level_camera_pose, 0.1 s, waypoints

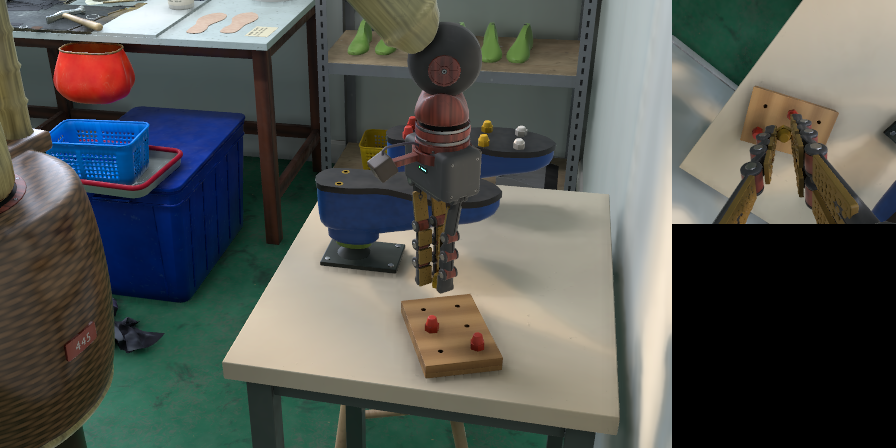R 114 580 931, 1 100 0, -47 1 88, 16. Camera 697, -1 48 88, 100 3 0
R529645483501600500453501588016

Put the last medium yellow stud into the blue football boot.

R529638492500600500418500557000
